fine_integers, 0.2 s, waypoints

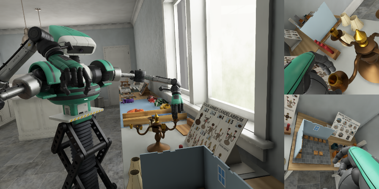R 436 -335 463, -1 0 -100, 98 18 -1, 40, tips 15 9 117, 15 85 118, 6 43 74, -10 40 66, -22 39 59. L 500 331 201, 0 0 -100, -37 93 0, 42, tips 16 -18 124, 24 -75 126, 6 -76 126, -10 -40 66, -21 -39 59. Base. Camera 957 -727 538, -54 83 -16, 84 54 -8
43592,-33477,46308,-20091,-24060,34,4045,1495,859,11682,1522,8498,11783,641,4309,7376,-977,3992,6607,-2168,3898,5922,49957,33129,20131,5990,-30823,-39,4192,1568,-1831,12443,2350,-7475,12558,596,-7571,12561,-990,-4028,6581,-2139,-3904,5945,0,0,0

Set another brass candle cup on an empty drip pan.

43586,-33507,46307,-20092,-24061,31,4058,1489,852,11680,1523,8446,11784,641,4363,7344,-982,4015,6591,-2142,3899,5885,49972,33132,22085,5986,-30829,-42,4224,1606,-1875,12419,2368,-7536,12555,595,-7551,12570,-995,-4027,6589,-2116,-3912,5964,0,-1,1
